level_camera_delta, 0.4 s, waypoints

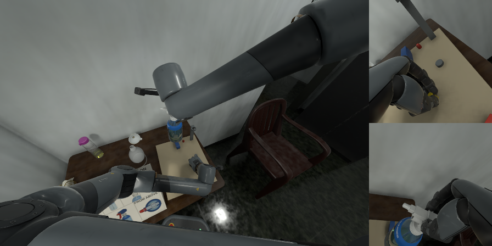R -45 346 381, -4 100 4, 13 -3 99, 12, tips 17 32 124, 25 60 125, 6 61 124, -13 55 121. L 75 763 302, 0 100 0, 41 0 -91, 2, tips 17 -38 123, 24 -56 124, 6 -57 124, -13 -40 60. Base. Head 6 49. Camera 804, 0 75 66, 100 0 0

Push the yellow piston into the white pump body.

R491565521500496517488t503526489i499483493m500488494r499501500 L489464491503493489498t501487495i499507498m500506497r500499497 B500500500 E500500
